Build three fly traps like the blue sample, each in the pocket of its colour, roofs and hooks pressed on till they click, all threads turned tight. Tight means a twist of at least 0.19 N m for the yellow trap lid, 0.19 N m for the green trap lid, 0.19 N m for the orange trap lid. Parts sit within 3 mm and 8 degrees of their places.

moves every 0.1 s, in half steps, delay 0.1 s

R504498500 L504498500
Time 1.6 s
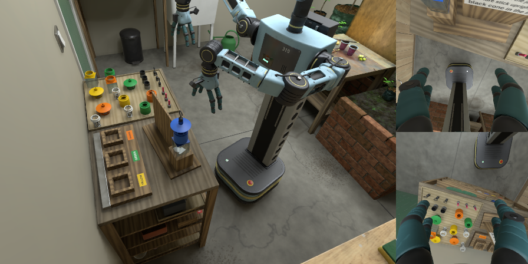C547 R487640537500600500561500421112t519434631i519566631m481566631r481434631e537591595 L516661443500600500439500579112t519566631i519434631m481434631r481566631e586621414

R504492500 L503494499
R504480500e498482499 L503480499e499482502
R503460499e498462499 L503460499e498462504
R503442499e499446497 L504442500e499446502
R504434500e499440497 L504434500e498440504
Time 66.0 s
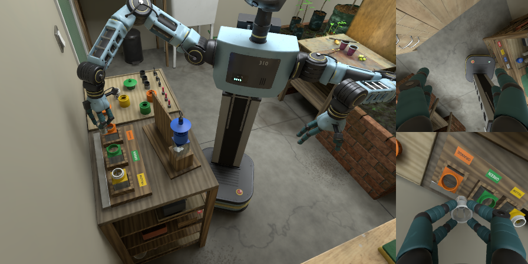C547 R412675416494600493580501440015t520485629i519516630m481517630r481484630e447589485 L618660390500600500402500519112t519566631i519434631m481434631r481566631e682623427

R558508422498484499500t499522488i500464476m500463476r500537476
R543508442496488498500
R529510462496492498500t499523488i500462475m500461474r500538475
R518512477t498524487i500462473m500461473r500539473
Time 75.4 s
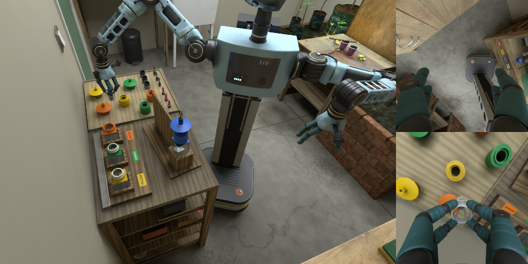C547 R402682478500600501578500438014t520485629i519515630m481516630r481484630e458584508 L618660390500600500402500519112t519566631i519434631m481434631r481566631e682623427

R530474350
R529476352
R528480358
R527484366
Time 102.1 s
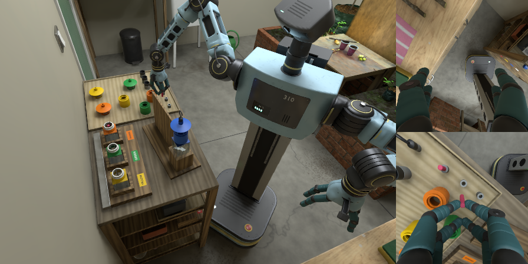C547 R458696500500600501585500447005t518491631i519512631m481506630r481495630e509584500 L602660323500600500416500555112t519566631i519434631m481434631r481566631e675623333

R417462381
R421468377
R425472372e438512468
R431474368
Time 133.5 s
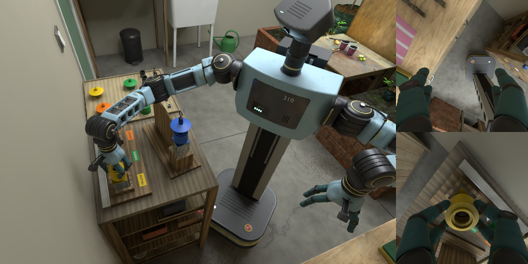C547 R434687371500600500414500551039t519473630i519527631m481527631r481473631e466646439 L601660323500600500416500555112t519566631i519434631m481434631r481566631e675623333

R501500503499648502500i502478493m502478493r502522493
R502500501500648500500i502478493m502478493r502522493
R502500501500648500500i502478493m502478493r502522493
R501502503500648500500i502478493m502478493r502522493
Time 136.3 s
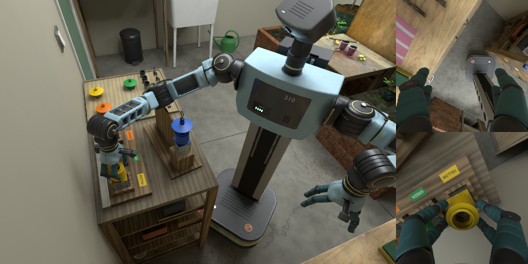C547 R434687371499600500487500401048t519468630i519532631m481532631r481468631e468652436 L602660322500600500416500555112t519566631i519434631m481434631r481566631e674623333

Re497492503
R497502501e493486506
R497502503m500501500r500499500e492482510
Rt500499501i500501500e492484508
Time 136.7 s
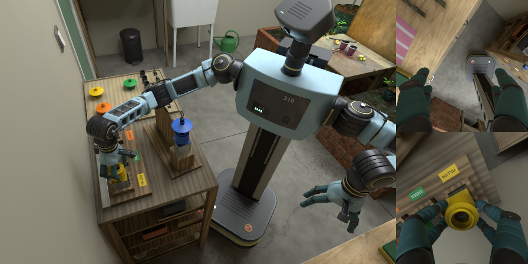C547 R433688371499600500485500401048t519468630i519532631m481532631r481468631e468651437 L601660322500600500416500555112t519566631i519434631m481434631r481566631e674624333

hold
hold
Rr500499500
hold
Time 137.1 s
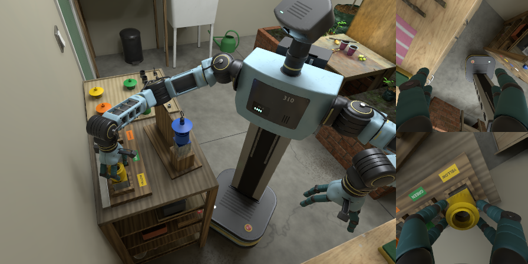C547 R434687371499600500485500401050t519467631i519533631m481533631r481467631e467650438 L602660323500600500416500555112t519566631i519434631m481434631r481566631e675623333

L499496502
Re503494499 L501490503e498492499
Re503488499 L501480503e498482499
Re504482500 L501472503e498470499
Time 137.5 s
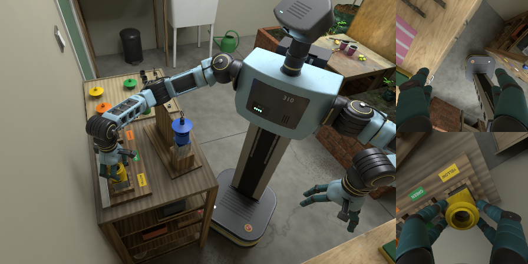C547 R433687371499600500485500401050t519467631i519533631m481533631r481467631e467649438 L601659323500600500416500555112t519566631i519434631m481434631r481566631e675623333

R501502503e506476500 L502464501e498462499
Re506470500 L502456501e498456499
Re506466500 L502450501e498450499
Re506464500 L501446503e498446499
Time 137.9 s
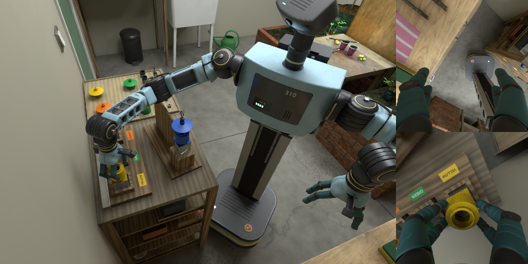C547 R433687371499600500485500401050t519467631i519533631m481533631r481467631e468646439 L601653322500600500416500555112t519566631i519434631m481434631r481566631e675618333

Re506462500 L501446503e498446499
Re507462499 L501448503e498448499
Re507466499 L501452503e498452499
R502498501e508470497 L501456503e498456499
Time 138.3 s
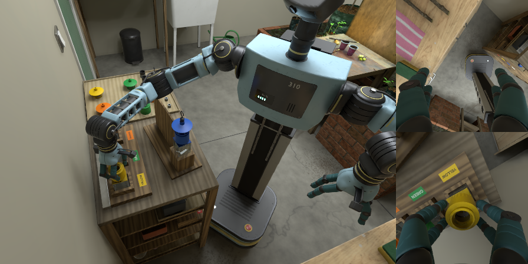C547 R433688371499600500485500401050t519467631i519533631m481533631r481467631e469640439 L601645323500600500416500555112t519566631i519434631m481434631r481566631e675610333

Re505474498 L502464501e498464499
L502474501e499476497
L502484501e498484499
hold
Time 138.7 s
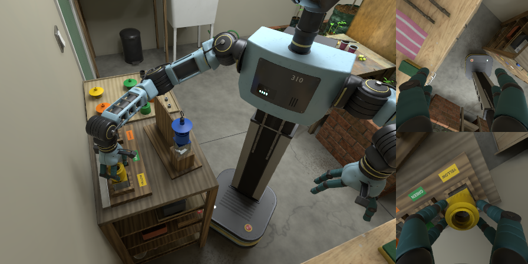C547 R433688371499600500485500401050t519467631i519533631m481533631r481467631e469636439 L601640322500600500416500555112t519566631i519434631m481434631r481566631e675603333

hold
hold
hold
R501498503500456500500
R503498503501410498500
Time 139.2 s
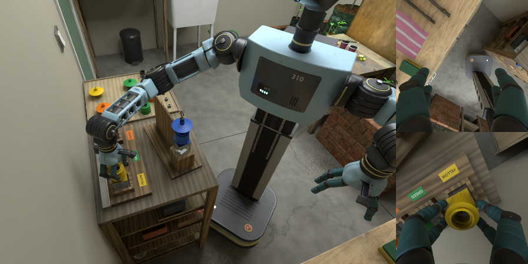C547 R433688371499600500485500401050t519467631i519533631m481533631r481467631e469635439 L601639322500600500416500555112t519566631i519434631m481434631r481566631e675602333

R504498502501374498500
R504498502501358498500
R504500502500352500500
R502500501500350500500
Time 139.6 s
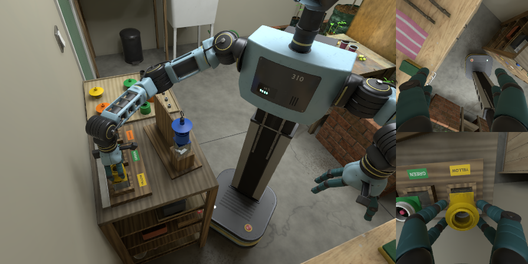C547 R434688371500600500539500408050t519467631i519533631m481533631r481467631e469633439 L601639322500600500416500555112t519566631i519434631m481434631r481566631e675602333

R504500502500350500500
R501498503500350500500
R501498503500350500500
R501498503500350500500
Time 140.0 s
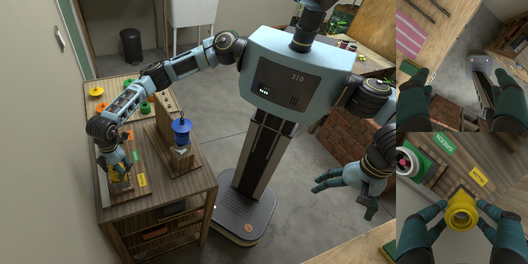C547 R434688371500600500593500464050t519467631i519533631m481533631r481467631e468631440 L601639322500600500416500555112t519566631i519434631m481434631r481566631e675602333

R501498503500350500500
R502498501500350500500
R502498501500350500500
R502498501500350500500
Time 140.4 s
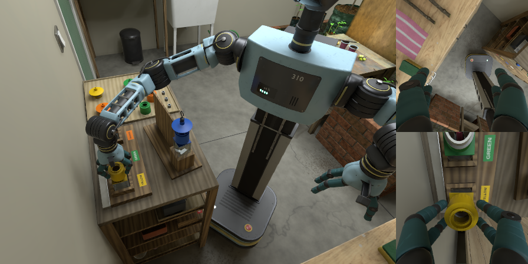C547 R434688371500600500590500543050t519467631i519533631m481533631r481467631e467629440 L601639322500600500416500555112t519566631i519434631m481434631r481566631e675602333

R501498503498350499500
R501500503498350499500
R501498503498350499500
R502498501499350502500
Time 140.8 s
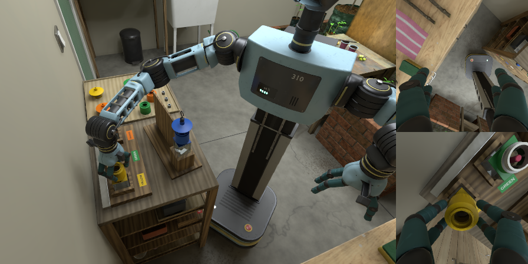C547 R434688371501600500531500595050t519467631i519533631m481533631r481467631e466628440 L601639322500600500416500555112t519566631i519434631m481434631r481566631e675602333

R501498503499350502500
R501498503500350500500
R501498503500350500500
R501498503500350500500
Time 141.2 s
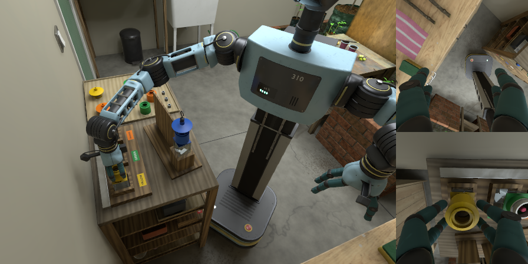C547 R434688371500600500452500588050t519467631i519533631m481533631r481467631e466626441 L601639322500600500416500555112t519566631i519434631m481434631r481566631e675602333

R501500503500350500500
R502500501500350500500
R502498501500350500500
R502498501500354500500
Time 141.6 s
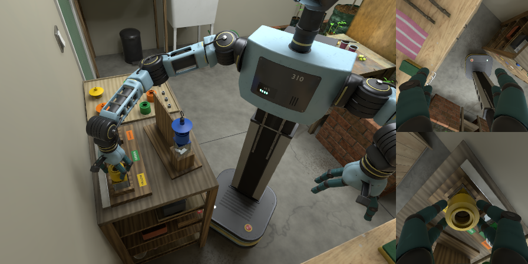C547 R434688371500600500403500526050t519467631i519533631m481533631r481467631e465625441 L601639322500600500416500555112t519566631i519434631m481434631r481566631e675602333

R501498503500370500500
R501498503500394500500t500505500i500495500m500495500r500505500
R501498503500426500500
R502498501500456500500t500505500m500495500
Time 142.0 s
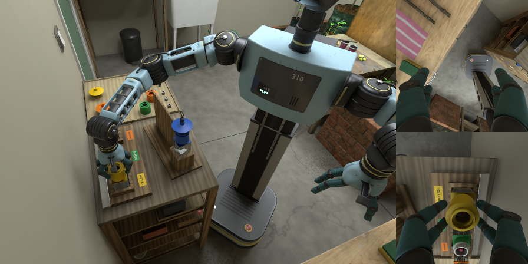C547 R434688371500600500411500455049t519468631i519532631m481532631r481467631e465624441 L601639322500600500416500555112t519566631i519434631m481434631r481566631e675602333

Rt500505499i500492499m500492499r500507499
Rt500517495i500474492m500474492r500526492
Rt500528489i500459481m500459481r500540482
Rt499528489i500459480m500460480r500540481
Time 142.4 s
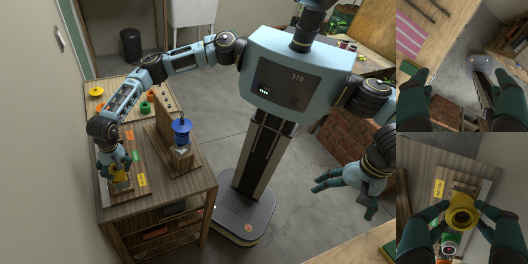C547 R434688371500600500421500439040t519472631i519528631m481528631r481472631e465624441 L601639322500600500416500555112t519566631i519434631m481434631r481566631e675602333

Rt499523492i500465485m500465485r500534485
Rt499516495i500473490m500473490r500526490
R501498503500506500500t499513497i500478493m500479493r500521494
R501498503498546499500i500477493m500478493r500522493
R501500503498590499500
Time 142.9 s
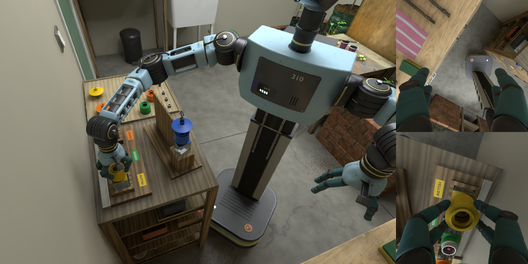C547 R434688371500600500420500440038t520473630i519528631m481527631r481473630e465624441 L601639322500600500416500555112t519566631i519434631m481434631r481566631e675602333

R501500503498626499500
R502500501500642500500
R502500501500650500500
R504500502500652500500i500478493m500479493r500521493
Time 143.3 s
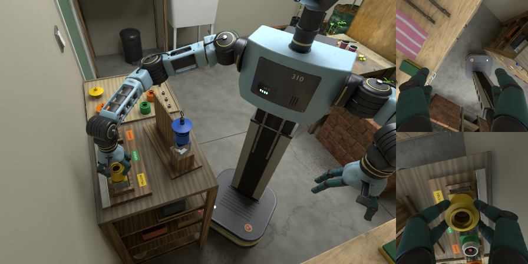C547 R434688371500600500400500491039t519473630i519528631m481527631r481473631e465624441 L601639322500600500416500555112t519566631i519434631m481434631r481566631e675602333

R504500502500652500500
R502500501500652500500
R501500503500652500500
R501500503500654500500e506516496
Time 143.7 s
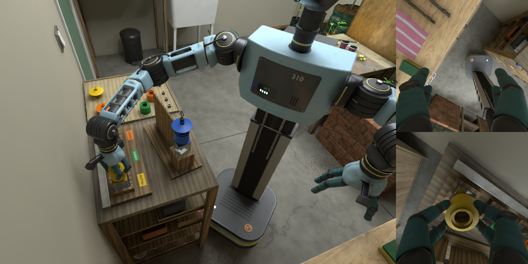C547 R434688371500600500425500566039t519473630i519528631m481527631r481473631e465626441 L601639322500600500416500555112t519566631i519434631m481434631r481566631e675602333

R501500503500654500500
R501500503500654500500
R503500503500652500500
R503500503500652500500
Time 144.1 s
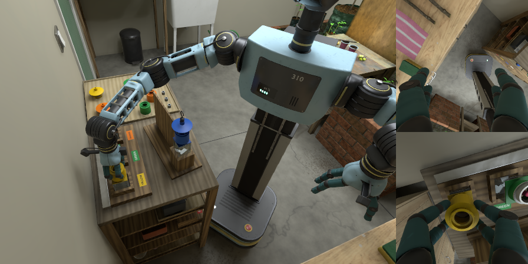C547 R434688371500600500498500600039t519473630i519528631m481527631r481473631e466628440 L601639322500600500416500555112t519566631i519434631m481434631r481566631e675602333

R502500501500652500500
R502500501500654500500
R502500501500654500500
R501500503500654500500
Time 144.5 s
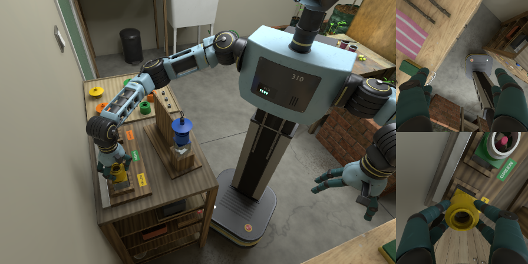C547 R434688371500600500572500570039t519473630i519528631m481527631r481473631e467629441 L601639322500600500416500555112t519566631i519434631m481434631r481566631e675602333

R501500503500654500500
R501500503501652498500
R501500503501652498500
R503500503500652500500
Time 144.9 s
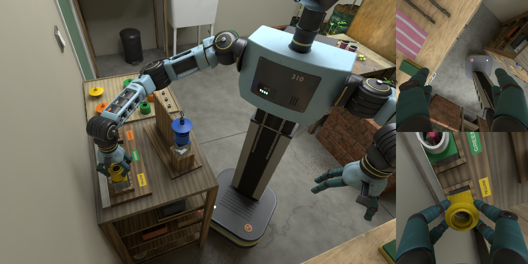C547 R434688371500600500600500494039t519473630i519528631m481527631r481473631e467631440 L601639322500600500416500555112t519566631i519434631m481434631r481566631e675602333

R503500503500654500500
R504500502500650500500t499510498i500483496m500483496r500516496
R502500501500632500500t500503499i500494499m500494499r500506499
R501500503500608500500t500499500i500501500m500501500r500499500
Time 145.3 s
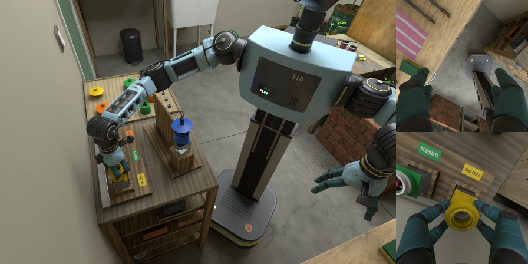C547 R434688371500600500564500423039t519473630i519528631m481527631r481473631e468632440 L601639322500600500416500555112t519566631i519434631m481434631r481566631e675602333

R501500503500570500500t500497500i500503500m500503500r500497500
Rt500496500i500504500m500504500r500496500
hold
hold
